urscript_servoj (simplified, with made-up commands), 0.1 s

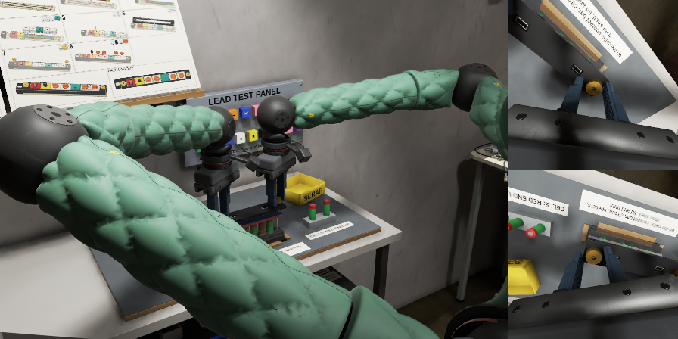R joints 109 38 -101 107 -76 86 -130, 734 -97 128, 0 0 -100, -31 95 0, 33. L joints 120 29 -117 102 113 -75 84, 761 54 128, 0 0 -100, -35 94 0, 33. Torso joints 476. Camera -71 626 656, 72 -58 -39, -64 -77 -3
right: servoj([1.8962, 0.6584, -1.7561, 1.8698, -1.3313, 1.5069, -2.2744])
right: rq_move(179)
left: servoj([2.0973, 0.5023, -2.0347, 1.7754, 1.9799, -1.3092, 1.4656])
left: rq_move(179)
set_torso([0.476])

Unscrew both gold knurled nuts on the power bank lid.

right: servoj([1.9250, 0.6543, -1.7919, 1.8707, -1.3144, 1.4836, -1.8090])
left: servoj([2.0549, 0.5202, -1.9765, 1.7767, 1.9425, -1.3494, 1.0128])
